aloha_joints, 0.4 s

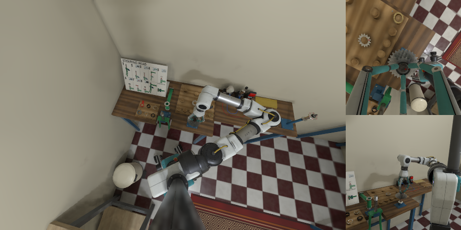R joints 91 89 -80 134 -86 94 82, 313 -316 910, 0 0 -100, -80 60 0, 32, tips 0 -22 199, 20 11 199, -19 11 199. Torso joints 284. Base. Camera 106 -33 1783, 33 -14 -93, -41 -91 0
[1.585, 1.555, -1.388, 2.345, -1.506, 1.649, 1.437, 0.18, 0.000, -0.022, 0.199, 0.020, 0.011, 0.199, -0.019, 0.011, 0.199, 0.284, 0.000, 0.000, 0.000]

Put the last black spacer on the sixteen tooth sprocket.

[1.564, 1.558, -1.403, 2.348, -1.531, 1.621, 1.437, 0.16, 0.000, -0.022, 0.198, 0.018, 0.010, 0.198, -0.017, 0.010, 0.197, 0.284, 0.000, 0.000, 0.000]
